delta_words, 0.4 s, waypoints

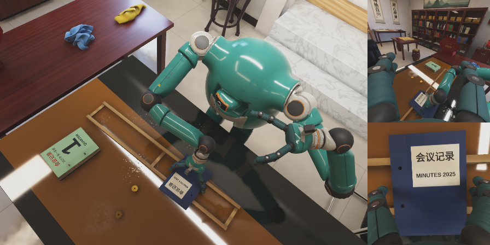R 115 1116 354, -25 91 -33, -80 0 60, 126, tips 0 -90 136, 12 89 137, -12 89 138. L 269 623 331, -100 7 4, 4 -6 100, 126, tips 0 75 145, 12 -74 147, -12 -74 147. Base. Camera 1904, 8 86 51, 100 -9 0

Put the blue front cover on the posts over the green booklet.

R down 13 tipaway 0t500499501i500500500m500500500 L right 0 B500500500
